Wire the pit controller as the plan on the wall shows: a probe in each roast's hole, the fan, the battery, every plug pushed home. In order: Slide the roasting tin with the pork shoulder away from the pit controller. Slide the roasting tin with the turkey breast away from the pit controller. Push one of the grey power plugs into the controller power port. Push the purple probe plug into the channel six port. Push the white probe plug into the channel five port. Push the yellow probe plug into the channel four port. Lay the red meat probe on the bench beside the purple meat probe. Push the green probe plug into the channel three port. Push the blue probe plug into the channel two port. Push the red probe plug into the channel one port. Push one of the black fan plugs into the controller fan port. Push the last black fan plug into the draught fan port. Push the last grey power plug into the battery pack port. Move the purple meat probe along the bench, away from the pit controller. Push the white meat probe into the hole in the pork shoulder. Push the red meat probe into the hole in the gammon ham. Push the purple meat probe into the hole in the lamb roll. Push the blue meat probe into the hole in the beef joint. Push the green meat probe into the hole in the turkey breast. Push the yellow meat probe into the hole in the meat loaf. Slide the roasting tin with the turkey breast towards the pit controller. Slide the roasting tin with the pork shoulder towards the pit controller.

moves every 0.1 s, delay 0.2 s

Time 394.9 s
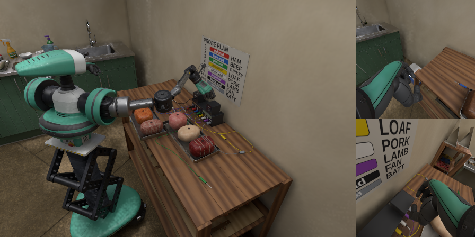C535 R552673556526594522566499425011t517528607i517566608m507543574r490540566l479539559e483642489 L349666633559581498501497400011t518471606i517434608m506456574r490460566l478460559e258667566

B468462517
B470464516
B472466515
B474469514
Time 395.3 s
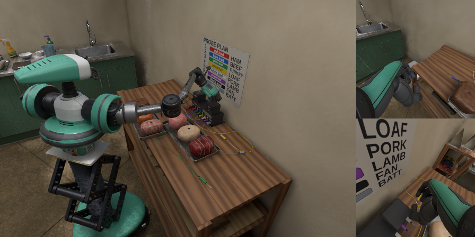C535 R560673548525594524570500429011t517528607i517566608m507543574r490540566l479539559e494642478 L352666615559581501506497400011t518471606i517434608m506456574r490460566l478460559e265667544

B476472513
B479476511
B482479509
B485483508
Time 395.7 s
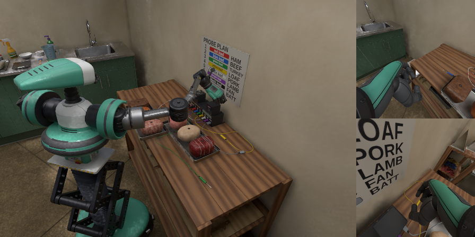C535 R565673542524594525573500431011t517528607i517566608m507543574r490540566l479539559e502642470 L356666601559581503510497401011t518471606i517434608m506456574r490460566l478460559e271667528

B488486507
B491489505
B494493503
hold
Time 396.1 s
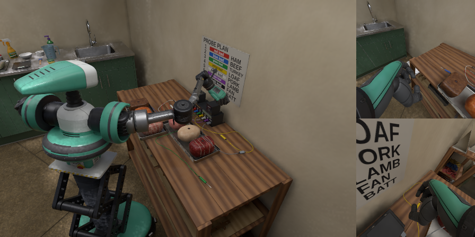C535 R568673540523594525574500433011t517528607i517566608m507543574r490540566l479539559e506642466 L358666595559581504512497401011t518471606i517434608m506456574r490460566l478460559e274667519

hold
R498499501500500500500
hold
R501500499
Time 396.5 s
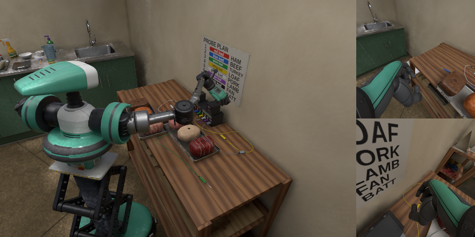C535 R568673540523594525574499433011t517528607i517566608m507543574r490540566l479539559e507642465 L357667594559581504512497401011t518471606i517434608m506456574r490460566l478460559e274667518

hold
hold
hold
R505506490500504500500
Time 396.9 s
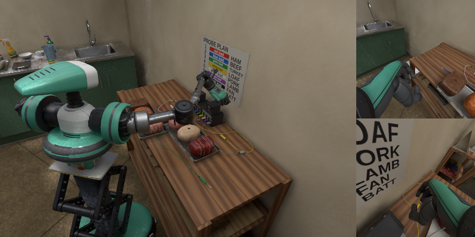C535 R569673539523594525574500433011t517528607i517566608m507543574r490540566l479539559e507642465 L358666594559581504512497401011t518471606i517434608m506456574r490460566l478460559e274667518

R511514478500508499500
R517523466501512499500
R519527461501515499500
R521529457501517499500
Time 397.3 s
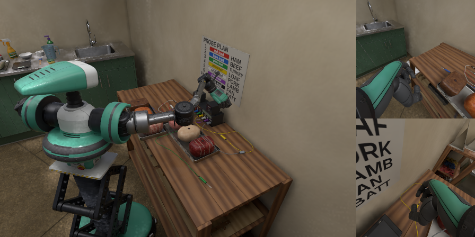C535 R572678532527594523567499426011t517528607i517566608m507543574r490540566l479539559e508643462 L358666594559581504512497401011t518471606i517434608m506456574r490460566l478460559e274667518

R522529457501517498500
R522529457501516498500
R521529457501516498500
R521528457501517499500
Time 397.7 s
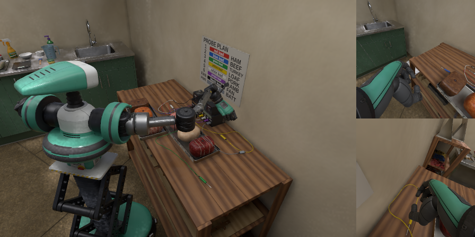C535 R581690514534593518548499412011t517528607i517566608m507543574r490540566l479539559e509646455 L358666594559581504512497401011t518471606i517434608m506456574r490460566l478460559e274667518

R522529457501517499500
R521531459501516499500
R520532461500514498500
R515534470500508499500
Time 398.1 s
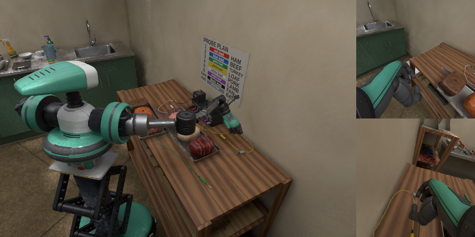C535 R590703497538592511526500404011t517528607i517566608m507543574r490540566l479539559e509649453 L358666594559581504512497401011t518471606i517434608m506456574r490460566l478460559e274667518

R511535479
R506531488
R503524494
R500513499500500500500
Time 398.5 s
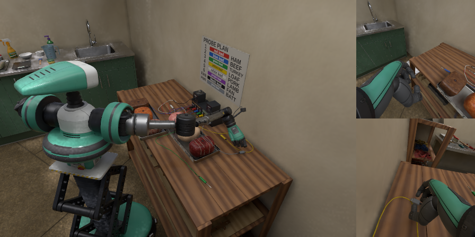C535 R596717487540591508519500402011t517528607i517566608m507543574r490540566l479539559e508653455 L358666594559581504512497401011t518471606i517434608m506456574r490460566l478460559e274667518

hold
hold
R500499499
hold
hold
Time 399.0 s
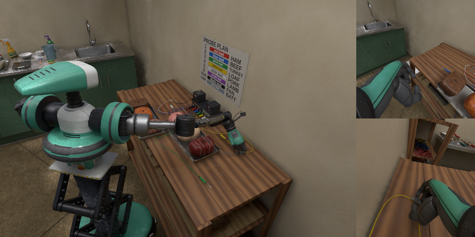C535 R595720487540591508519500402011t517528607i517566608m507543574r490540566l479539559e508654456 L358666594559581504512497401011t518471606i517434608m506456574r490460566l478460559e274667518

hold
R501499499
hold
hold
hold
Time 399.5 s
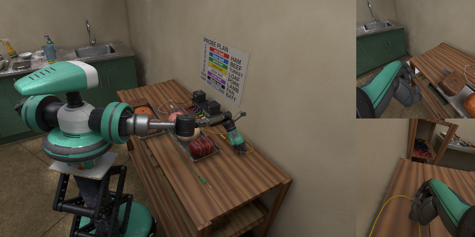C535 R596720486540591508519500402011t517528607i517566608m507543574r490540566l479539559e508654456 L358666594559581504512497401011t518471606i517434608m506456574r490460566l478460559e274667518

R492502495
R484505489
R481511486
R485516489
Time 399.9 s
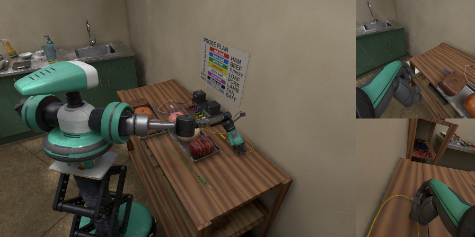C535 R593721485540591508519500402011t517528607i517566608m507543574r490540566l479539559e508653451 L358667594559581504512497401011t518471606i517434608m506456574r490460566l478460559e274667518

R496517495
R505515501
R510510503500499500500
R509505502
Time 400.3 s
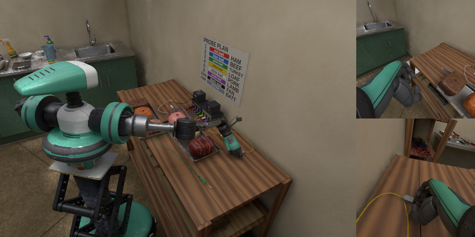C535 R590727482540591508519500402011t517528607i517566608m507543574r490540566l479539559e508653449 L358666594559581504512497401011t518471606i517434608m506456574r490460566l478460559e274667518

R506503501
hold
hold
hold
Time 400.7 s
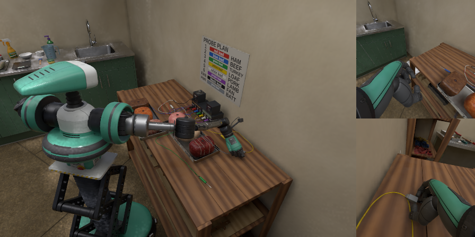C535 R593728482540591508520500402011t517529606i517565608m507543574r490540566l479539559e508655452 L357666594559581504512497401011t518471606i517434608m506456574r490460566l478460559e274667518

Rt500504500i500495500
hold
hold
Rt500503501i501495501
Rt500502499i501496498
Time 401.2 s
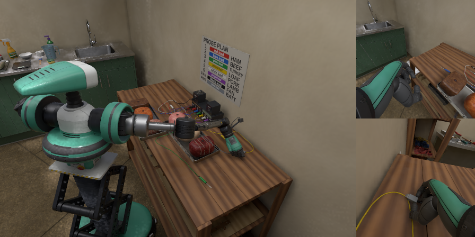C535 R593728482540591508520500402007t518531606i518562607m507543574r490540566l479539559e508655452 L357666594559581504512497401011t518471606i517434608m506456574r490460566l478460559e274667518

Rt501513494i502487493m500500498r500500498l500500498
Rt502523487i504479486m500500497r500500497l501500497
Rt503525486i505478485m500500497
R501500500m500500497r500500497l501501497
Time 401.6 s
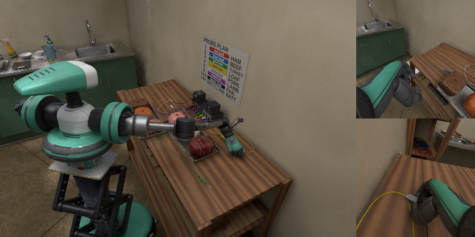C535 R593728483540591508520500402005t518532606i518560607m507544573r490540565l478539558e508655452 L357666594559581504512497401011t518471606i517434608m506456574r490460566l478460559e274667518

R501495500t503525484i505477484m500500497r500500497
R501488500m500500497l500500498
R500480500t502521487i504480487m500500497r500500497l500500498
R500476500500500501500t501517490i503483490m500500497l500500498
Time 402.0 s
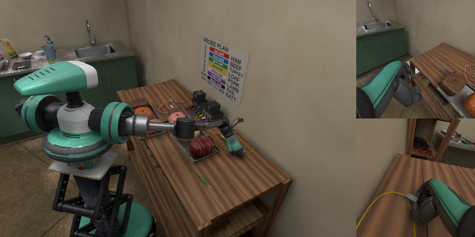C535 R593727483540591508520500402004t518533606i518560608m507544569r491540561l479540555e508654451 L358666594559581504512497401011t518471606i517434608m506456574r490460566l478460559e274667518

R500477500t501512493i503487493m500500497r499501497l500501498
R500483500t501512494m500500497r499501497l500501498
Ri500488493m500500497
R500498500
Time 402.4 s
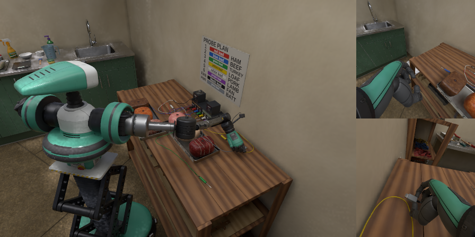C535 R593718483539592508520500402004t518533607i523560608m507544565r490541558l479540552e509652448 L358666594559581504512497401011t518471606i517434608m506456574r490460566l478460559e274667518

Ri497488493m500501499r500502499l500501499
hold
hold
hold
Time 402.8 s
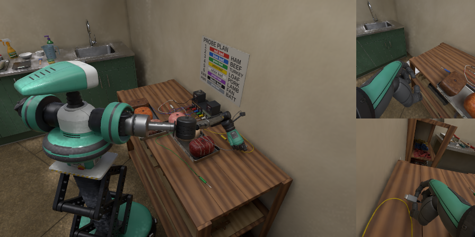C535 R593717483539592508520500402004t517533607i520560608m507544563r490542556l478541551e509651448 L358666594559581504512497401011t518471606i517434608m506456574r490460566l478460559e274667518

R497494504499497500500
R493487509499492500500
R489478513499488501500
R486474516498485501500
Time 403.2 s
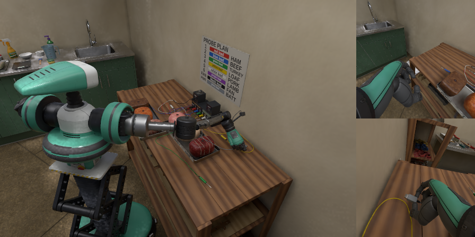C535 R592716484539592509523499403004t517533607i520560608m507545563r490543556l478542550e509650446 L358666594559581504512497401011t518471606i517434608m506456574r490460566l478460559e274667518

R485471518498483501500
R485471519498483501500t503515492i501485492
R485471518498483501500t503517490i502483490
R485472519498483501500t504520488i501481487
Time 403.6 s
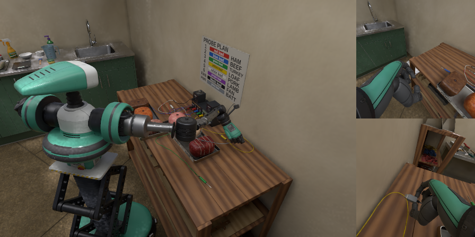C535 R587705491535592515543498410004t517533607i520560608m507545563r490543556l478542550e508647438 L358666594559581504512497401011t518471606i517434608m506456574r490460566l478460559e274667518

R486472519498483501500t504517490i498483489
R486473518498484501500t504513493i501487492m500501499r500501499
R489478515498486501500t502512494i502489494
R492484510499490501500
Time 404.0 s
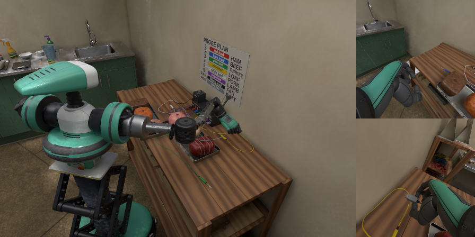C535 R581694499530593520563496423004t519533607i518559608m507545563r490543556l478542550e507645434 L358666594559581504512497401011t518471606i517434608m506456574r490460566l478460559e274667518

R496491506i500488493
R498497502500498501500
hold
R500500500500500500500
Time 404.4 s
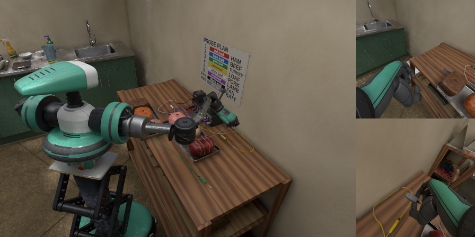C535 R577688502527594522572495431005t520533607i518559608m507546562r490543555l478542550e507644433 L358666594559581504512497401011t518471606i517434608m506456574r490460566l478460559e274667518

hold
B503503498
B508509494
B514517490
B520523486
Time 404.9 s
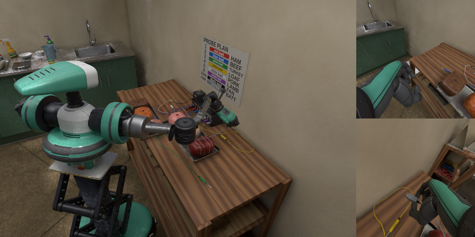C535 R577688502526594522572496431005t520533607i518559608m507546562r490543555l478542550e506644434 L358666594559581504512497401011t518471606i517434608m506456574r490460566l478460559e274667521

B526529482
B531535478
B536540475
B540544473
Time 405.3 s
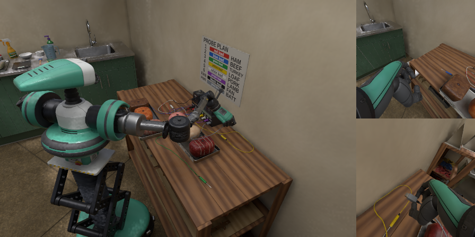C535 R571688505527594520569496428005t520533607i518559608m507546562r490543555l478542550e496644440 L356666606559581502507497400011t518471606i517434608m506456574r490460566l478460559e268667538

B543547470
B545550469
B547552468
B547552468
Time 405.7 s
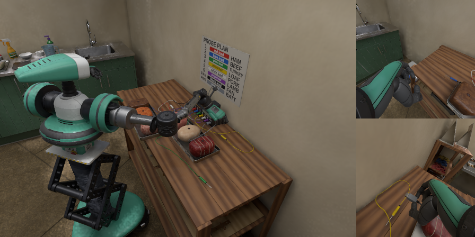C535 R561688509529594518563496423005t520533607i518559608m507546562r490543555l478542550e481644451 L355666628559581497499497400011t518471606i517434608m506456574r490460566l478460559e262667568

B546551467
B545550468
B543548470
Rt500512494m500500501 B540545473
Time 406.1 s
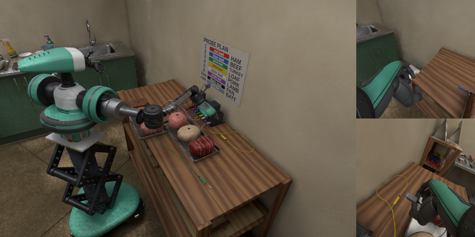C535 R550688516531594515556495417005t520533607i518559608m507546562r490543555l478542550e464644465 L355667653558581492490497401011t518471606i517434608m506456574r490460566l478460559e257667601

B536540475
B532536478
B527530481
B521524485
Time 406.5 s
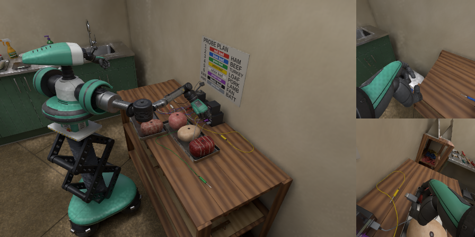C535 R541688523532594513549495413005t519533607i518559608m507546563r490543555l478542550e452644477 L357667674558581487483497402011t518471606i517434608m506456574r490460566l478460559e255667628

B515517489
B509510494
hold
hold
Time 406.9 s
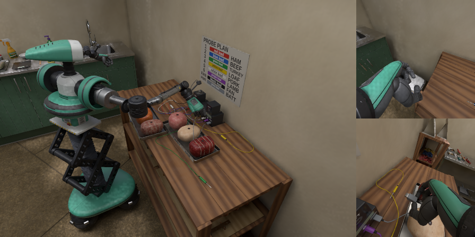C535 R537688526532594511546495411005t519533607i518559608m507546563r490543555l478542550e447644483 L359667685557581485479496402011t518471606i517434608m506456574r490460566l478460559e255667640

hold
hold
hold
R496501511
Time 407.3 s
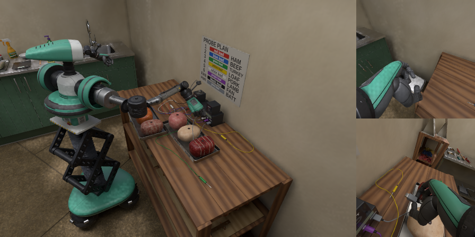C535 R537688526532594512546496411005t519533607i518559608m507546563r490543555l478542550e447644483 L359666684557581485479497402011t518471606i517434608m506456574r490460566l478460559e255667641

R493504522
R489508534
R488510540
R490514539
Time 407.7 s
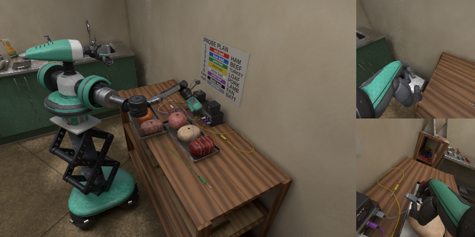C535 R535689532532594512546495411005t519533607i518559608m507546563r490543555l478542550e449645487 L359666685557581485479497402011t518471606i517434608m506456574r490460566l478460559e255667641

R493518531
R498520519
R501517510
R501511503
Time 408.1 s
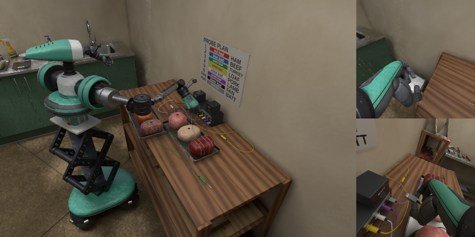C535 R531696546532594511546495411005t519533607i518559608m507546563r490543555l478542550e453648495 L359667685557581485479497402011t518471606i517434608m506456574r490460566l478460559e255667640

R500504501
hold
hold
hold
